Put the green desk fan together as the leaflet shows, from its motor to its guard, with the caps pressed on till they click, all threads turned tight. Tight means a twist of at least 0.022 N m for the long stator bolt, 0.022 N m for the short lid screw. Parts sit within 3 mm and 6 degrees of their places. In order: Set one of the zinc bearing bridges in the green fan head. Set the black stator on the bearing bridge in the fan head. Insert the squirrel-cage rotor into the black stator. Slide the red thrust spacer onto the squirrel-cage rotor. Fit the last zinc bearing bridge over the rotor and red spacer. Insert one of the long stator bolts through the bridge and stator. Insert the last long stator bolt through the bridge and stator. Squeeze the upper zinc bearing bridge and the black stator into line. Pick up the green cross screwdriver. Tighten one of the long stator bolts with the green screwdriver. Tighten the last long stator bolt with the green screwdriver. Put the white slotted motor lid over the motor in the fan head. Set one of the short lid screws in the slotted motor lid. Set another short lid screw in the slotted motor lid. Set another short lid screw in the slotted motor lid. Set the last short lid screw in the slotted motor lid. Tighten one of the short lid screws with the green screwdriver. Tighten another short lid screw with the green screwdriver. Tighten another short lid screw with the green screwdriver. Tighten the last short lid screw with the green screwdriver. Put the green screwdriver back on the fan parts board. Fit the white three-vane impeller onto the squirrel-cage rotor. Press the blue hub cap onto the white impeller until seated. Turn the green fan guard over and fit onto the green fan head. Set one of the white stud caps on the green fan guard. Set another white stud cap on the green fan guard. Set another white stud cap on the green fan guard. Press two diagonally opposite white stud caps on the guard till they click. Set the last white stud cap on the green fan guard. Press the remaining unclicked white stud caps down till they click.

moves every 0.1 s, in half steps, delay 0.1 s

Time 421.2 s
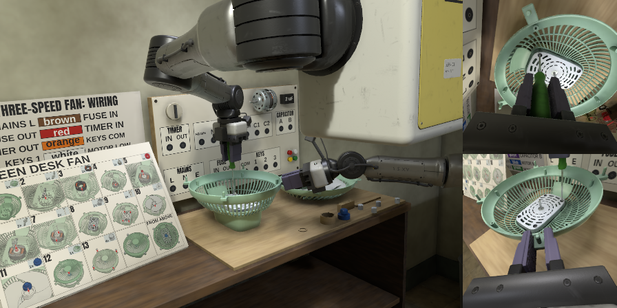C512 R530575508405526519520500598015e652562475 L495562531500600500556500417022e467493457

L501500498500576500500
L500500500500532500500
hold
hold
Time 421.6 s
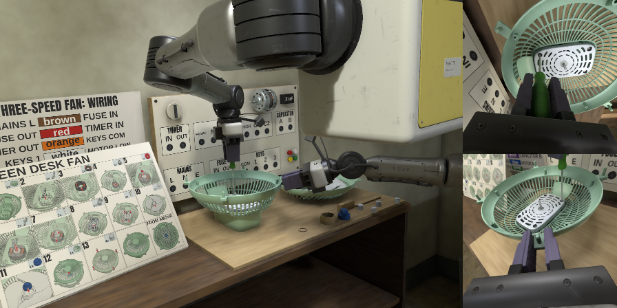C512 R530575508405526519520500598015e652562475 L495562531500600500526500403022e467493457

L501502498500552500500
L501502498500602500500
L501500498500624500500e500504503
L501500498500624500500
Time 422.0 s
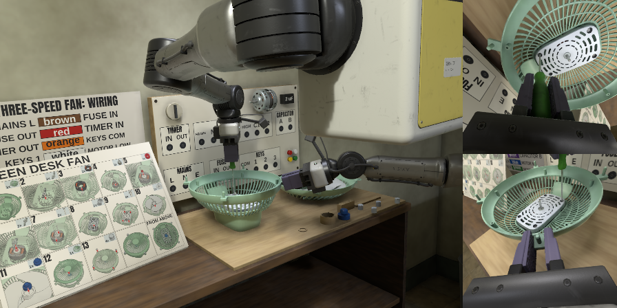C512 R530575508405526519520500598015e652562475 L495562531500600501470501405020e467494457

L501500498498626499500
L501500498497626500500e501502498
L498500499500626500500
L497500500500618500500
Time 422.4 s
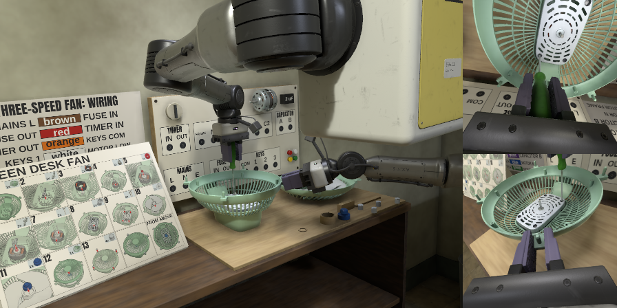C512 R530575508405526519520500598015e652562475 L495562531500600500407500464021e467494457

L497500500500576500500e500500500
L500500500500530500500
hold
hold
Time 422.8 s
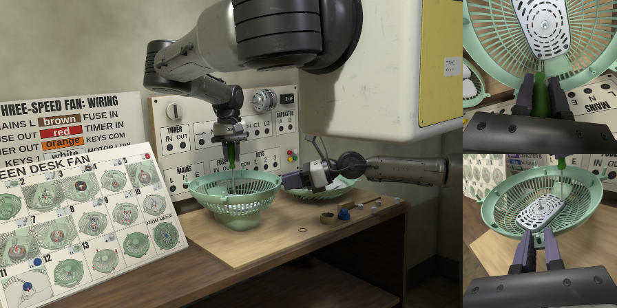C512 R530575508405526519520500598015e652562475 L495562531500600500400500496021e467494457

L500500500499484502492
L500500500499468502500
L500496500499472502500
L498490499500480500500
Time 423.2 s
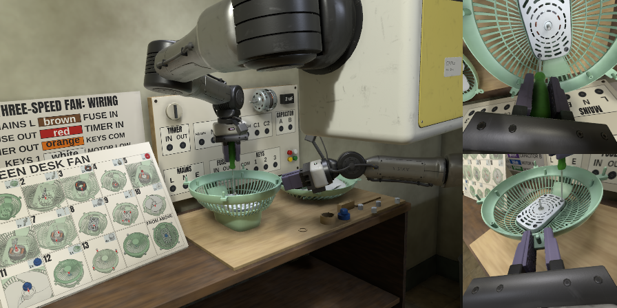C512 R530575508405526519520500598015e652562475 L495562531500600500402500481021e467494457

L500488500500452500500
L499488502500412500500e498486499
L502488501500390500500e502484504
L502488501500386500500e500484500
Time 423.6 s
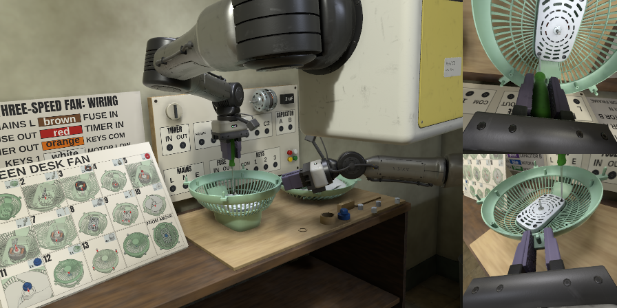C512 R530575508405526519520500598015e652562475 L495559531500600500426500433021e467492457

L503490500500386500500e500488500
L504490498500386500500e498488499
L507490491500386500500e494488498
L511490483500386500500e488486493
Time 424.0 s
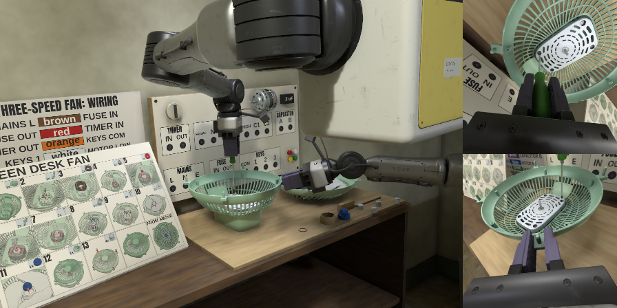C512 R530575508405526519520500598015e652562475 L496557530500600500498500400021e466490457

L520494468500388500500e482484491
L530498455500390500500e479480488
L534500448500392500500e477480487
L534500448498392499500e482482488
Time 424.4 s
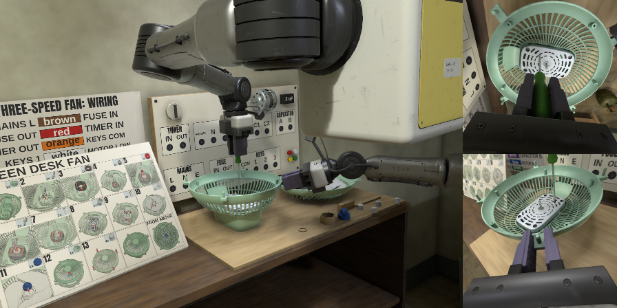C512 R530575508405526519520500598015e652562475 L502556522499600501570501429021e462486454

L535500449498390499500e486484492
L534500450498390499500e487480490
L530502455500392500500
L523504462500396500500
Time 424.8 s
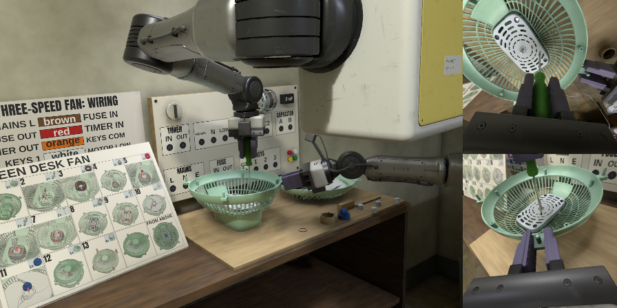C512 R530575508405526519520500598015e652562475 L509557511500600500600500499021e459482453

L514504476500394500500e497492498
L507506488500388500500e500496500
L502506497500386500500e505498504
L500508500501386498500
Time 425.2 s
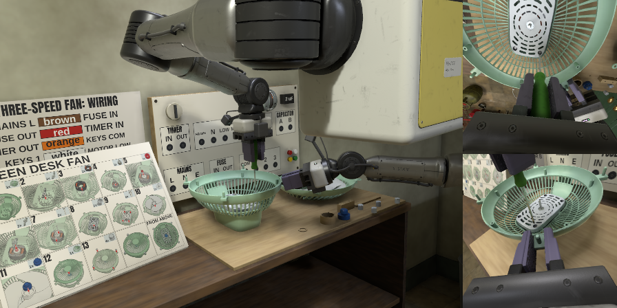C512 R530575508405526519520500598015e652562475 L511558508500600500571500570021e459481452

L500508500501386498500e503498502
L498510499500386500500e506496505
L500508500500398500500e506496505
Re500502503 L500506500500416500500e503498502
